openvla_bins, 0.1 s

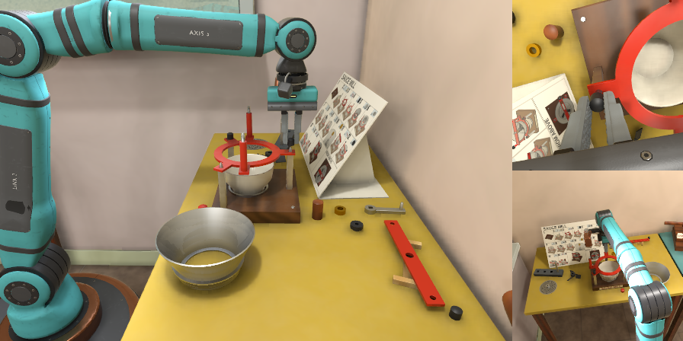R 84 -78 824, 2 91 42, -100 0 5, 16. Base. Camera 455, -2 -90 -43

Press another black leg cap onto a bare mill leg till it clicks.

128 131 129 128 128 128 0 128 128 128
